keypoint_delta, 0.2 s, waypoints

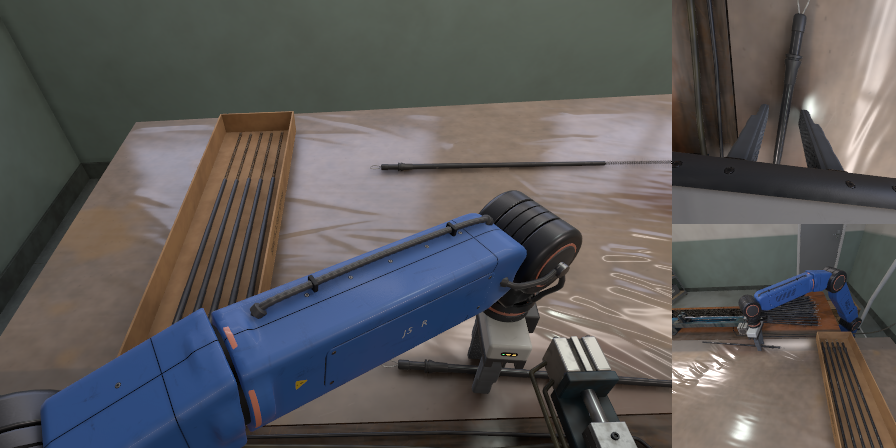R 183 621 331, 0 100 0, 10 0 99, 44. Camera 634, -4 68 73, 100 5 0

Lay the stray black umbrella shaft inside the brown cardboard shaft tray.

R500500499505499541496499462
